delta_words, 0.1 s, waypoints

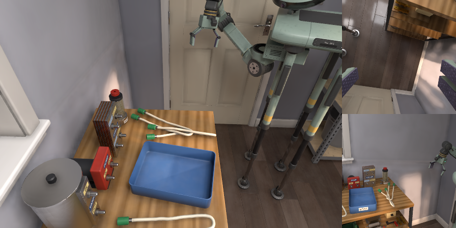R 167 530 1150, -14 97 -22, -97 -18 -18, 120. Base. Camera 774, 0 66 76, 100 1 0

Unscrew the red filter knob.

R up 54 open 1
